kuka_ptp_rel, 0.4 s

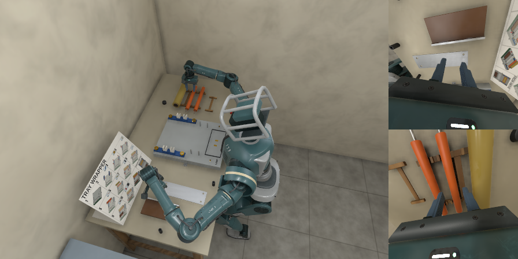R joints 90 65 -79 62 -94 99 -93, 496 -535 105, 1 1 -100, 100 -1 1, 44. L joints 104 62 -88 101 -73 102 -70, 427 295 159, -8 -10 -99, 92 -38 -4, 34. Torso joints 286. Base. Camera 64 760 1334, 20 -59 -78, -97 -26 -5

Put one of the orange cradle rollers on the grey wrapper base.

R: PTP_REL {A1 -4.75, A2 1.29, A3 -0.63, A4 2.10, A5 0.29, A6 -5.27, A7 0.76}
